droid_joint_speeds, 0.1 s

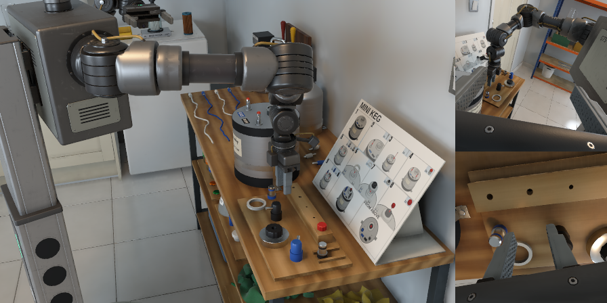R joints 88 32 -120 95 -59 -4 -16, 513 -268 85, 0 0 -100, -20 -98 0, 40. L joints 30 53 10 128 -65 45 -95, 376 230 487, -4 -99 -11, -100 3 7, 110. Torso joints 793. Camera -233 -1286 833, 44 78 -45, 86 -51 -5

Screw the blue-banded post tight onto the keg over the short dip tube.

[-0.03, -0.10, 0.06, -0.04, -0.06, 0.01, 0.25, 0.64, 0.00, 0.00, 0.00, -0.01, 0.00, 0.01, -0.01, 0.00, 0.000]
